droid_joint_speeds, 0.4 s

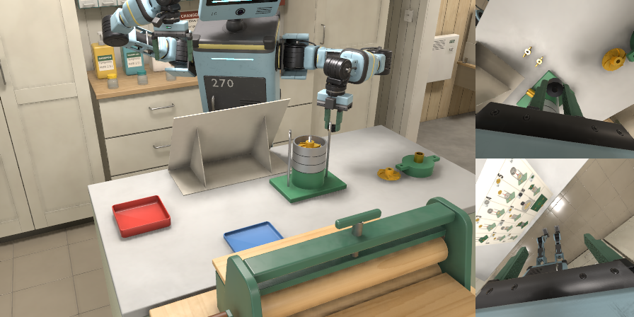R joints 137 34 -75 98 -61 115 -107, 402 -160 398, 0 0 -100, 0 -100 0, 110. L joints 117 75 -88 112 95 -97 12, 420 406 172, 1 0 -100, 42 91 0, 29. Torso joints 462. Base. Camera 1927 348 794, -88 -16 -45, -18 98 -2

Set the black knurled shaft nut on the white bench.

[0.01, 0.00, 0.00, 0.00, 0.00, 0.00, 0.00, 0.00, -0.19, 0.16, -0.33, 0.14, -0.25, 0.46, -1.32, 1.00, -0.002, 0.000, 0.000, 0.000]
